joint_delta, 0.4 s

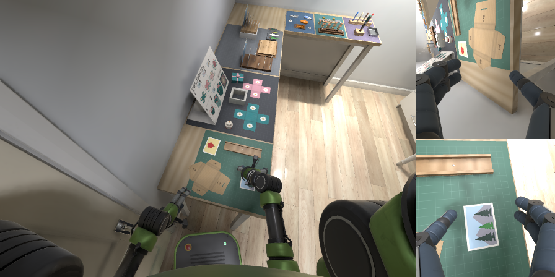R joints 6 -24 111 30 -51 78, 435 -259 101, 50 -35 -79, -37 -91 17, 87, tips 0 -53 145, 12 52 147, -12 52 147. L joints -26 -38 122 2 -72 -9, 313 84 123, 65 -45 -61, -50 35 -79, 72, tips 0 45 145, 12 -44 147, -12 -44 147. Torso joints 816. Base. Camera 98 -5 956, 53 -4 -85, -8 -100 0

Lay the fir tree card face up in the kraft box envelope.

R595657341594186593501t500500501i500500500m500500500 L469610413485403534501t500501500i500500500m500500500 B500500500
